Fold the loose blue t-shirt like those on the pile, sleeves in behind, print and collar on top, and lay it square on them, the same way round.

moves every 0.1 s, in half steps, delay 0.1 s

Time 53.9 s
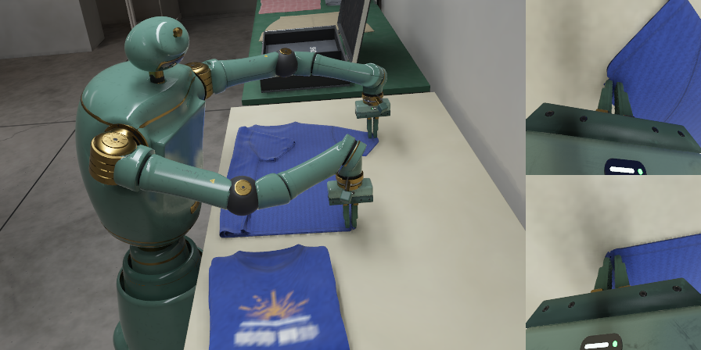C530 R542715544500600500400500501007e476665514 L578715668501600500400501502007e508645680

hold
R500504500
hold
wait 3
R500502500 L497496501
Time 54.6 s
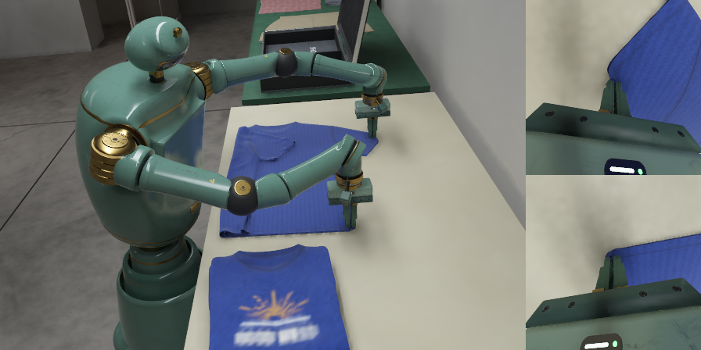C530 R541715544500600500400500501004e476666514 L578715668500600500400500502002e508645680

R500498500 L496488502
R497494501 L496478502
R497490501 L493472500
R496486500 L489468498e495476511
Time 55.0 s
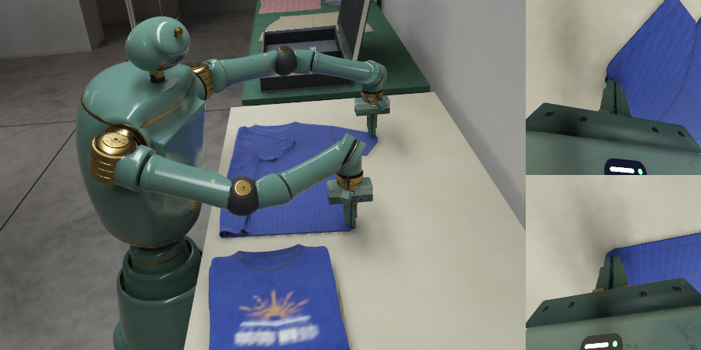C530 R542714544500600500400500501004e476665514 L578713668500600500400500502002e507644681

R496484500 L488468500
R496484500 L483468501
R496486500 L480468501
R493486500 L476470501
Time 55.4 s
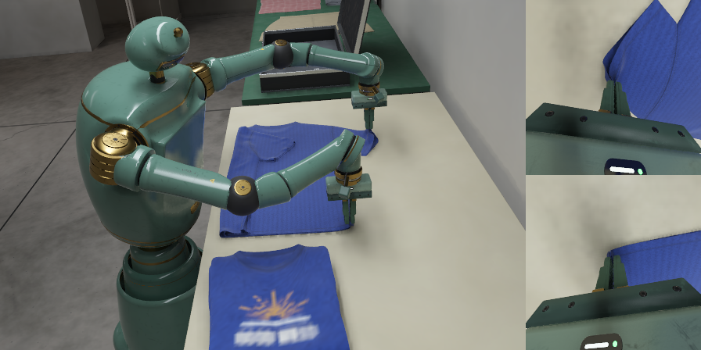C530 R541711544500600500400500501004e476664513 L574705668500600501400500502002e505639685

R490486501 L474472500
R490490501 L474478500
R491492499 L474480500
R491492499 L476484501
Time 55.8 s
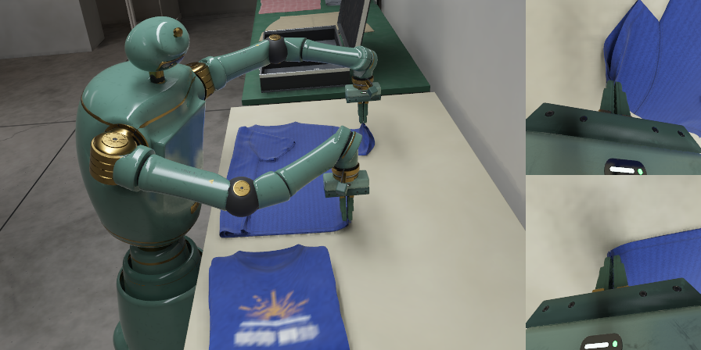C530 R539709544501600500400501501004e475664511 L569700668500600501400500502002e501636690

R493492500 L481488500
L488494500
hold
hold
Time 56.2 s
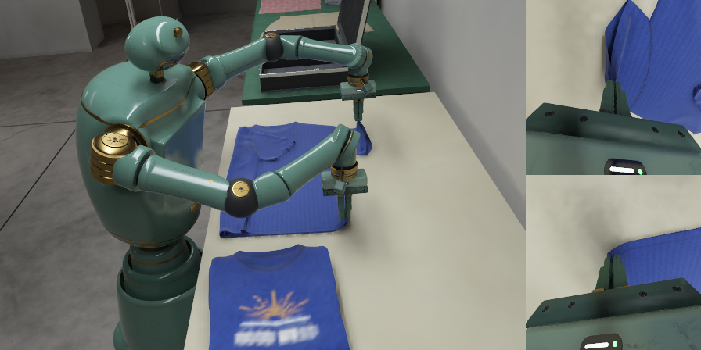C530 R538707544500600500400500501004e475664510 L566698668500600500400500502002e498635694

hold
hold
hold
hold
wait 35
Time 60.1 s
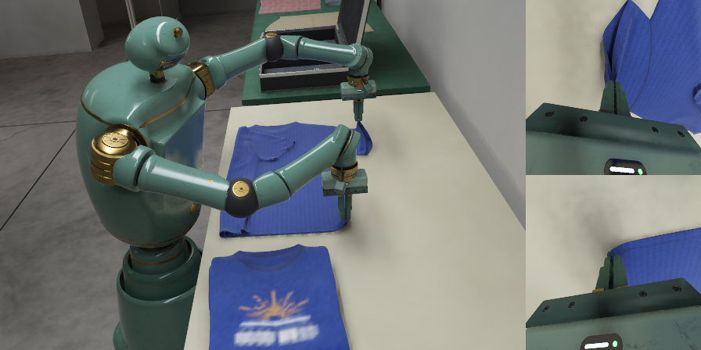C530 R538708544500600500400500501004e475664510 L566698668500600500400500502002e498635694

hold
hold
hold
hold
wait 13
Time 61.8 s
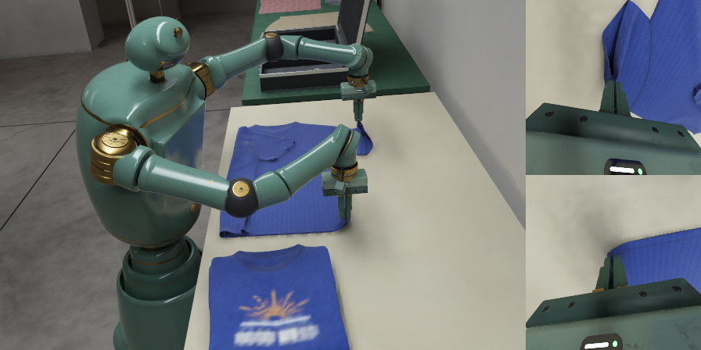C530 R538708544500600500400500501004e475664510 L566698668500600500400500502002e498635694

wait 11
R496496500 L490494501
R493494500 L480490501
R490492501 L473488502
R488492500 L469488499
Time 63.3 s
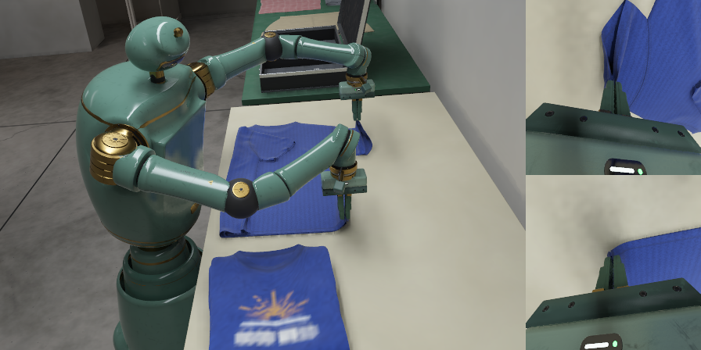C530 R538707544500600500400500501004e475664509 L564697669500600500400500502002e497635695

R487492499 L464486501
R484492499 L460484500
R483492501 L455486500
R484492499 L452488500
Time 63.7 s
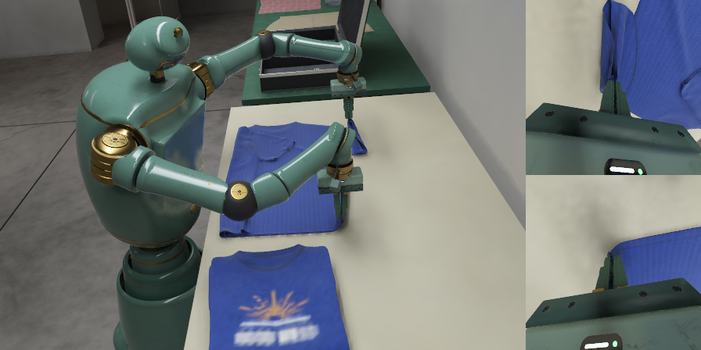C530 R535706544501600500400501501004e474664507 L557694669500600501400500502002e492635701

R484492499500502500500 L450490501
R483494501501502498500 L447492501498500499500
R483494501500500496500 L445494500
R483496501500500493500 L447496501500500500500
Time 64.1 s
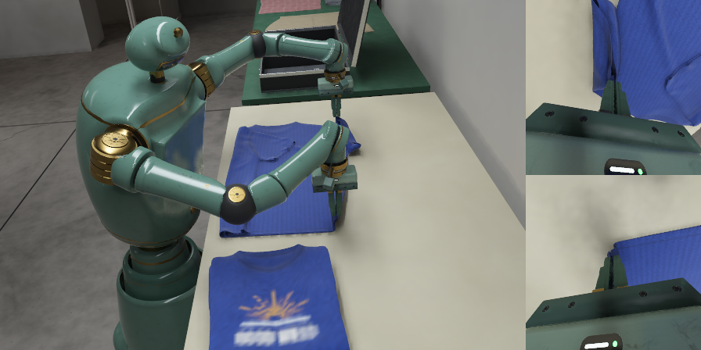C530 R532704544501600500400501502004e473664503 L546692669501600500400501502002e484636707

R484496499500500493500 L450498501501500498500
R484496499500500493500 L450498501499500497500
R483496501500500493500 L454498501499500497500
R484498502500500493500 L457498501
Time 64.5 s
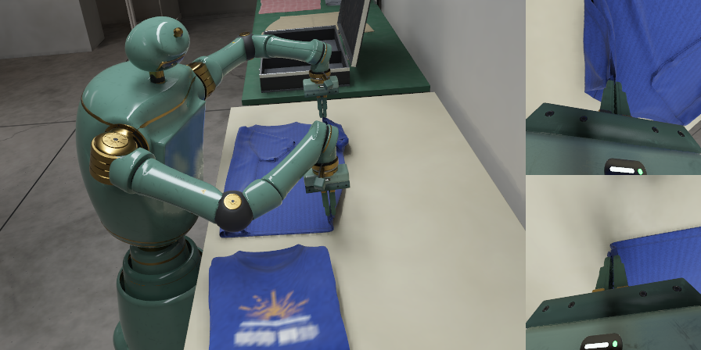C530 R528703544507600500400507502004e471666499 L535691669503600500400503502002e475638713

R486498500500500493500 L461498501500500500500
R488498500 L464500501498500499500
R490498501499500497500 L471500500
R493498500500500496500 L477500499501500498500
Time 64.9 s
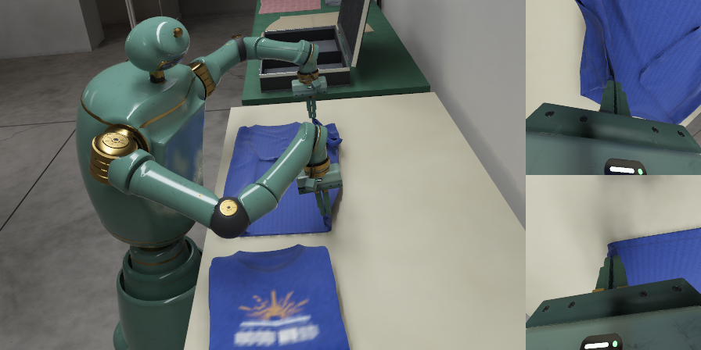C530 R525703544512599500401512502004e469667495 L527691669505600500400505502002e468641716

L487498499
L496498500
hold
hold
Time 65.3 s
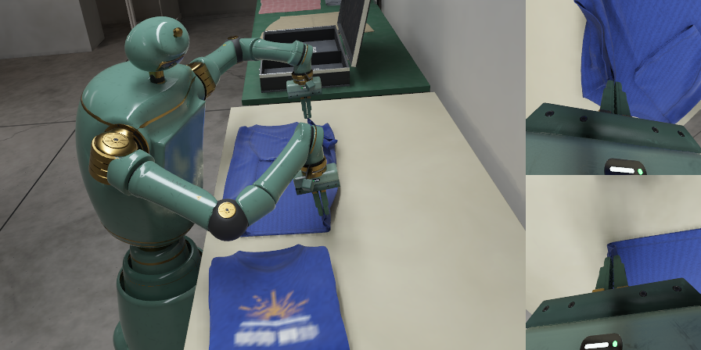C530 R524703544514599500401514502004e468667494 L523691669506600500400506502002e466642717

hold
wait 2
R500500500 L503498499 B499499501
R503498499 L507498500 B498498502
R506498499 L510498499 B497496503
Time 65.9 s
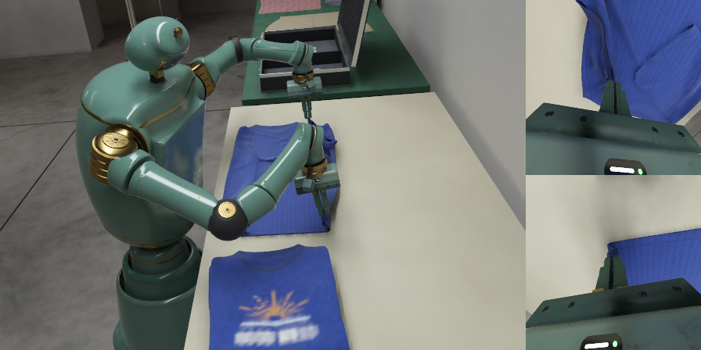C530 R524703544514599500401514501004e468667494 L524691669505600500400505502002e466641717

R508498498500502500500 L514500500500502500500 B495495504
R510500499 L520500499 B494494505
R512498500498502499500 L522498500500502500500 B493493505
R516498498498504499500 L526498500500502500500 B492492506
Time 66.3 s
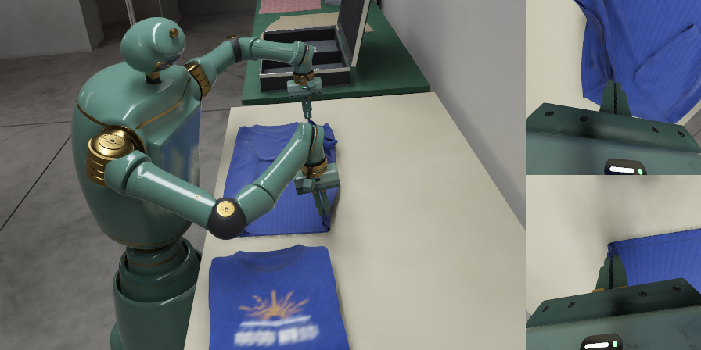C530 R524703544514599500401514501004e467667495 L524691669505600500400505502002e465641715

R516498498 L530498498500504500500 B491491507
R516498498501504498500 L530498498 B491490508
R518500497 L533498497499504497500 B490489509
R518500497500504500500 L535498497499504497500e526488488 B490489509
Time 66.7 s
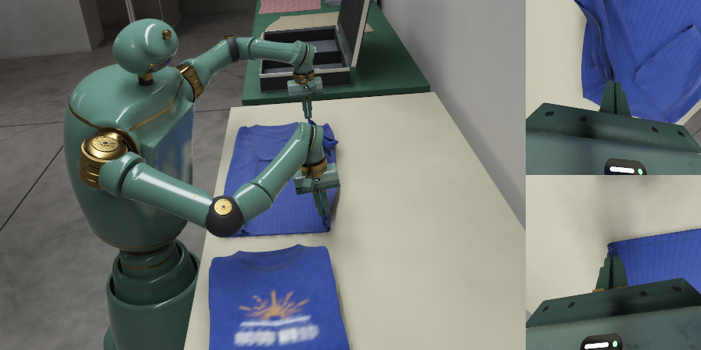C530 R524703544514599499401514502004e466667496 L524691669504600500400504501002e463639712

R520498499500504500500 L536498499500504500500e529484485 B489488509
R521498497500504500500 L537498498500504500500 B489488510
R519498496 L535498497501504498500 B489488510
R520498499501504498500 L537498498 B488488509
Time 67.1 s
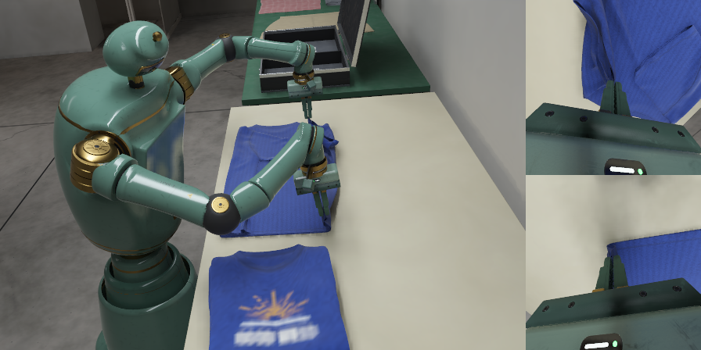C530 R525703544514599500401514502004e464666498 L524691669505600500400505502002e459636707

R520498499501504498500 L536498499500504500500 B489489509
R518498497498504499500 L534498498 B490489509
R520500499498504499500 L534500498500504500500 B490489509
R518498497 L530498498 B490490508
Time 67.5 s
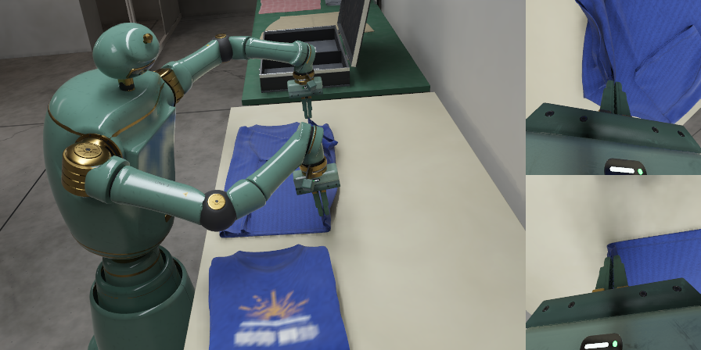C530 R524703544514599500401514502004e462665500 L524692669504600500400504502002e457635702

R516496498500502500500 L527498498499502497500 B491491507
R514498500500504500500 L527500498499502497500 B492491507
R513500499 L524500499500502500500 B493492506
R511500498 L520498499500502500500 B494494505
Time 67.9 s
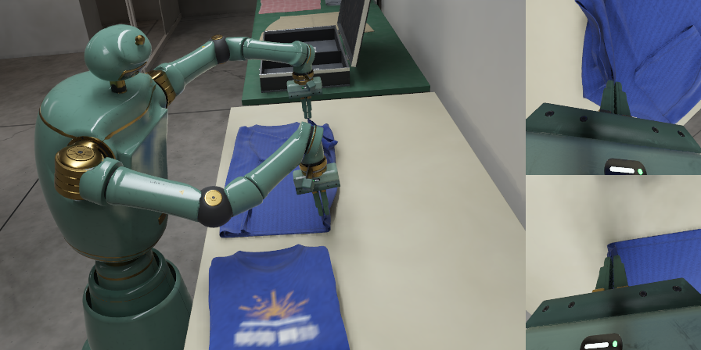C530 R524703544514599499401514502004e460663501 L524692669505600499400505501002e454634697

R507498500 L514498500501502498500 B495495504
R506498502500502500500 L512498500 B496496504
L506498499 B497497503
L503500499
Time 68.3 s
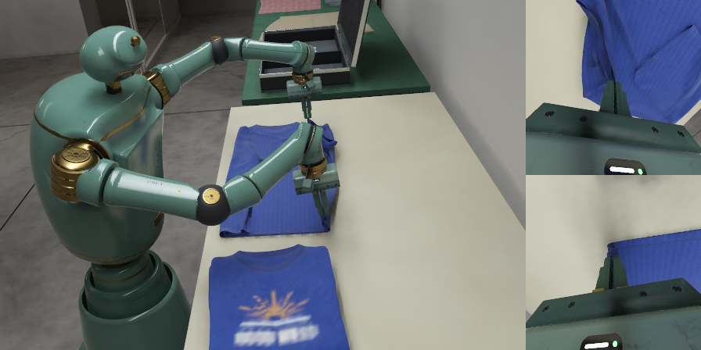C530 R524703544514599500401514501004e459662502 L524691669505600500400505501002e453634694

hold
L500498500
hold
hold
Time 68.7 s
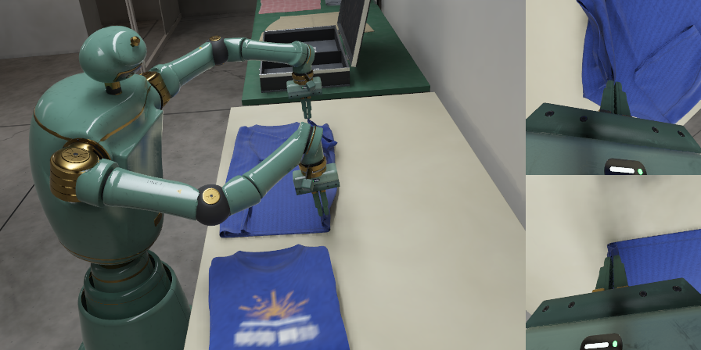C530 R524703544514599500401514501004e459662502 L524691669505600500400505501002e452634694

hold
R500498500
hold
hold
hold
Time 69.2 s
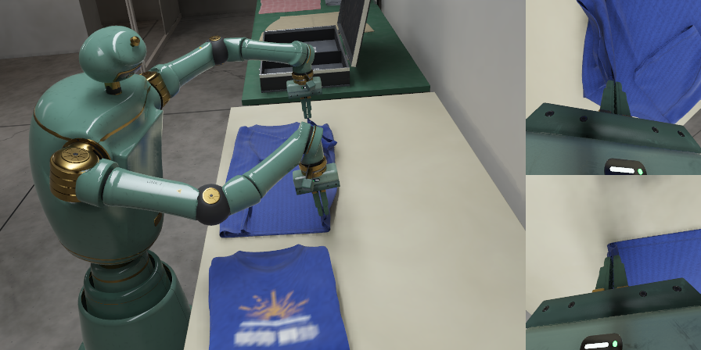C530 R524703544514599500401514501004e459662503 L524691669505600500400505501002e452634694

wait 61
R496500500499500497500 L491500499501500498500
R493500500500500496500 L484500499499500497500
R490500501500500493500 L478502500499500494500
R489500502500500493500 L476502501499500494500
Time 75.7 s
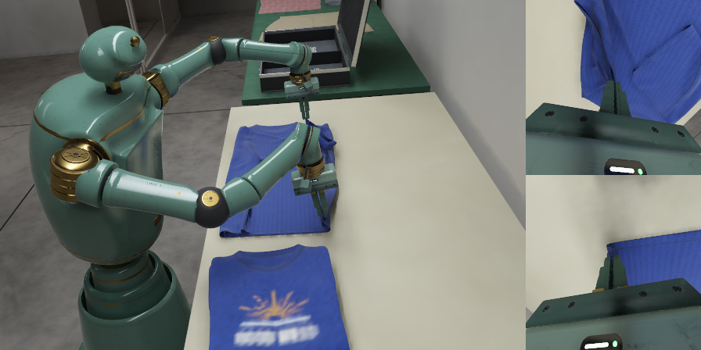C530 R523703544516599500401516502004e459663501 L522692669507600500400507501002e451634695

R489502502501500491500 L471504500499500494500
R489502502501500491500 L468506501500500493500
R487502501500500488500 L465506499500500493500
R484502502499500487500 L463508498500500493500
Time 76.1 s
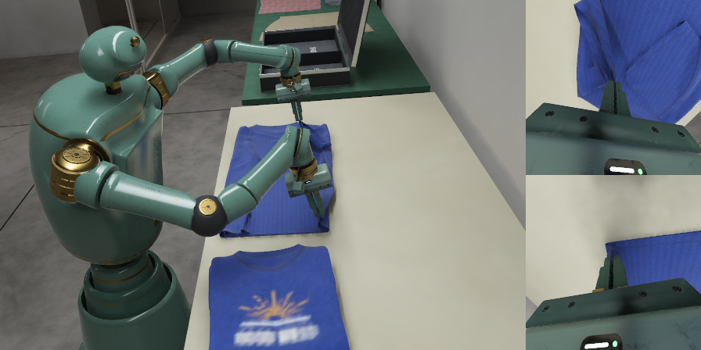C530 R521704544523597500403523502004e457666497 L515693669512599500401512501002e444636700

R484504502499500487500 L462510499500500493500
R484504502501500487500 L460510500500500493500
R484504502501500487500 L458512502501500491500
R484502502500500486500 L460512500499502490500
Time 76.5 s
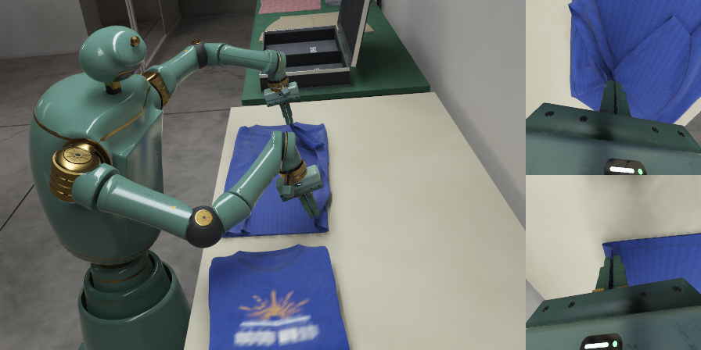C530 R518705545533594500406533502004e454670493 L507695669518598500402518501002e435639704

R484506502500500486500 L460512500499500490500
R484506502500500486500 L461514501500500488500
R484506502499500487500 L461516501499500487500
R486506500500500488500 L461516501499500487500
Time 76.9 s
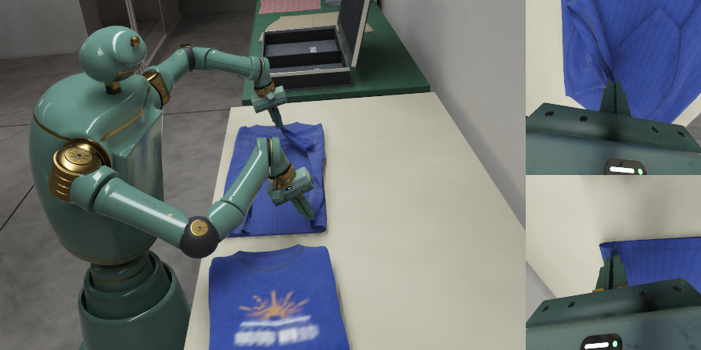C530 R515706545542591499409542501004e451674489 L500698669526597500403526502002e424642708

R486508500500500488500 L464516501500500488500
R486508500500500488500 L467516500499500490500
R489506502499500490500 L469516499499500490500
R489506502499500490500 L471516500499500490500e458514502
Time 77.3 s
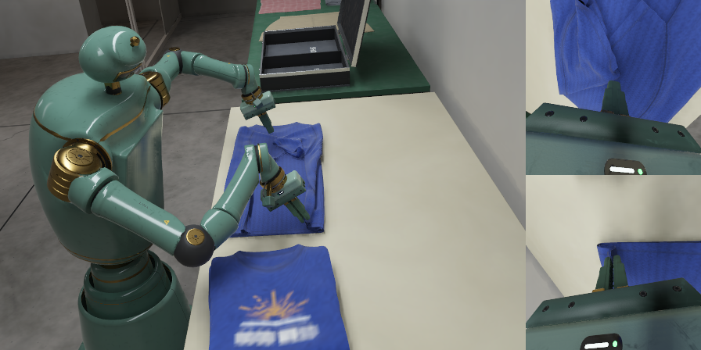C530 R512708545550586499414550502004e449677486 L491702669535594499406535501000e413645710

R490506501499500490500e495512497 L476514501500500493500e461516501
R491506499501500491500e488510492 L478512500500500493500
R493502500500500493500 L481510500500500493500
R493504500499500494500 L483510501500500496500
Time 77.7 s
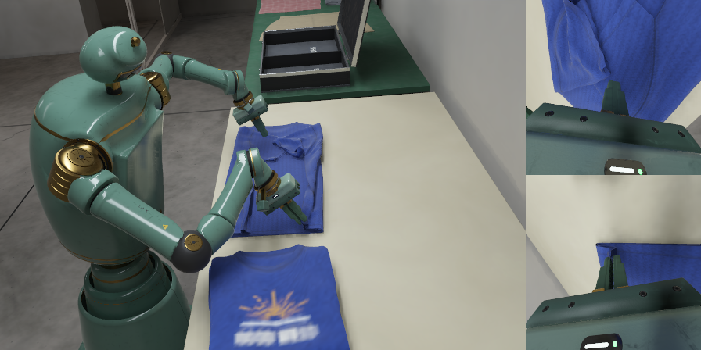C530 R510709545555583499417555502004e447679484 L487705669540592499408540501000e405647710

L491504499
R500500500501500498500
hold
L499500502
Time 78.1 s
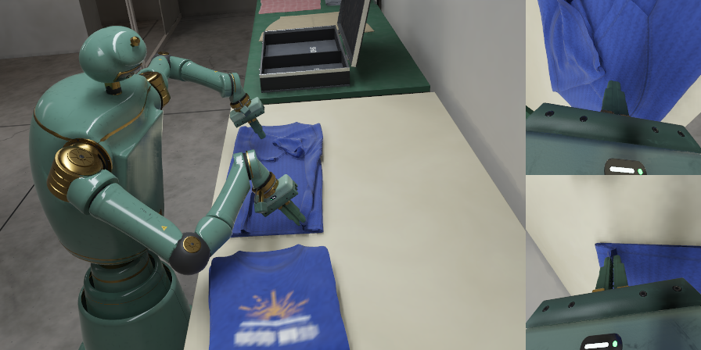C530 R510710546557582499418557501004e446680484 L485706669542591499409542501000e402648710

hold
L500498500500500500508
L502492497501500503500
L503486495500500507514
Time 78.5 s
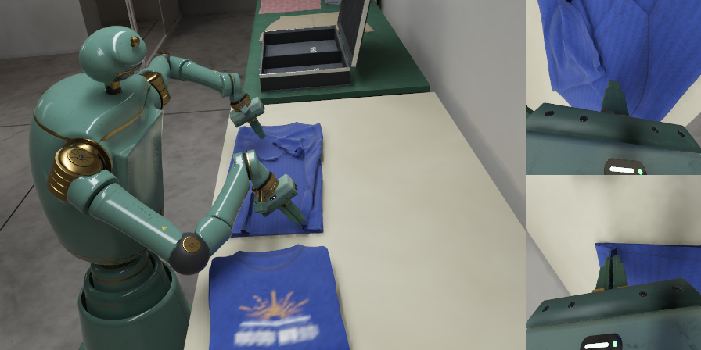C530 R510710546557582499418557501004e446680484 L485706669542591499409542501000e402648710

L507482493500500514500
L511478490501500517524
L516480489500500519500
L519482486500500519510
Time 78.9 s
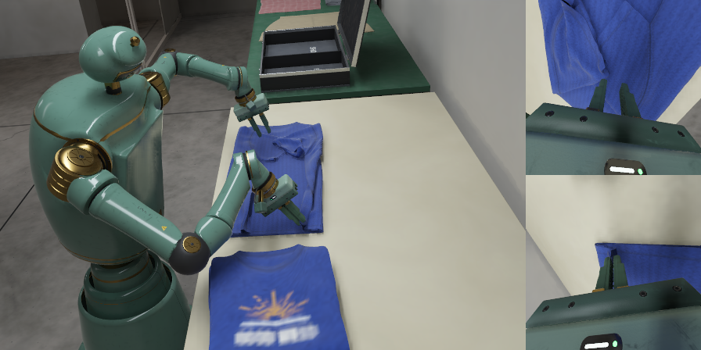C530 R510710546557582499418557501004e446680484 L487702667532595500405532502024e409646710

L524488482500500522500
L531494477500500522507
L544500472500500522500
L552502467500500522507
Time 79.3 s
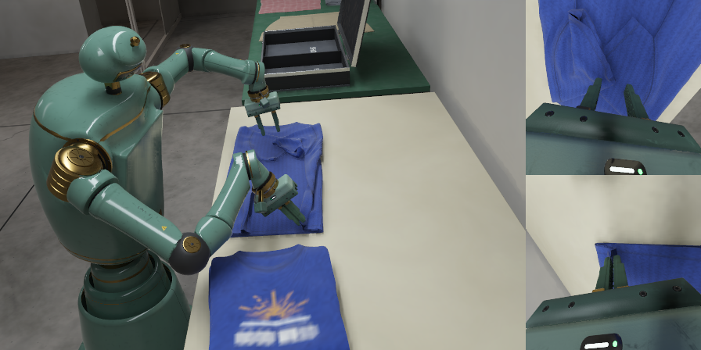C530 R510710546557582499418557501004e446680484 L492700664518598500402518501041e424642708

L547504471501500520500
L536504478501500517500e566482468
L520508487500500512500
L507512497
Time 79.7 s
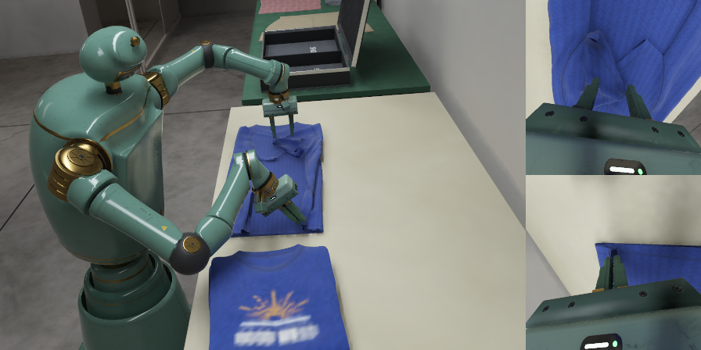C530 R510710546557582499418557501004e446680484 L502701658501600500400501501048e442639701

L500520500499500502500
L498524499
L498526499
L499526502
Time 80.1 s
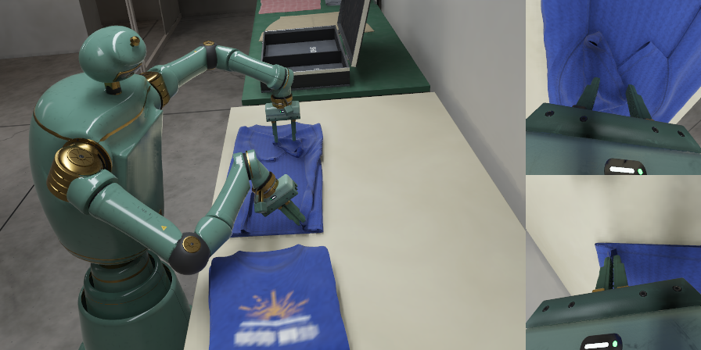C530 R510710546557582499418557501004e446680484 L503706657500600500400500502048e445639699

L499522502
L500518500
L498510499
hold
